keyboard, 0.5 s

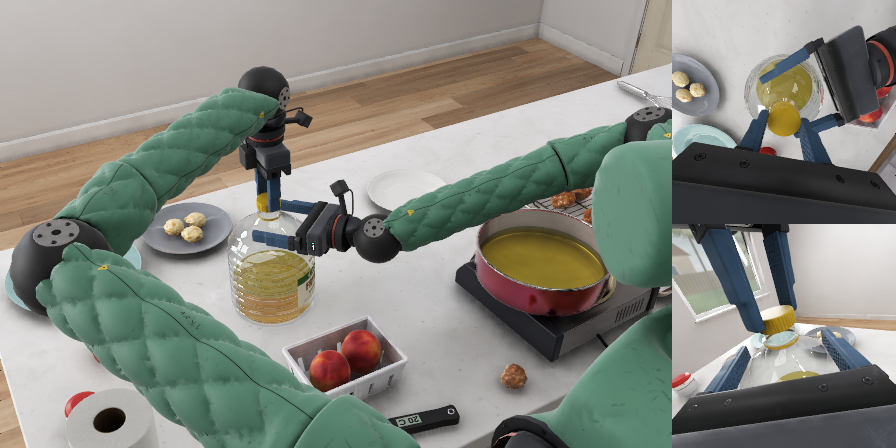R -112 810 1159, -93 7 35, 35 1 94, 100. L -116 759 1159, 0 100 1, 46 1 -89, 43. Camera 1923, 1 58 82, 100 -1 0

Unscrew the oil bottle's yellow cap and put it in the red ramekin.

R> r1 L> a40 r35 s20 e9 x10
